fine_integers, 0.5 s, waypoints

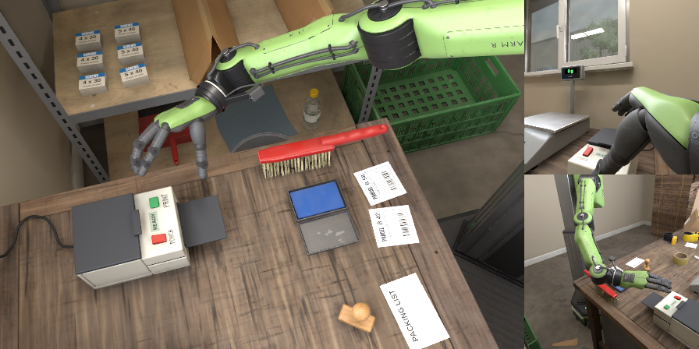R 398 -717 940, 76 23 -60, 61 -57 55, 96, tips 15 -12 123, 21 105 124, 4 106 125, -12 107 122. Camera 657 -357 1642, -41 -27 -87, -51 86 -3
39754,-71709,94024,22764,13337,12787,9600,1491,-1237,12287,2060,10531,12433,396,10589,12537,-1243,10700,12170

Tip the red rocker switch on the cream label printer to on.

done
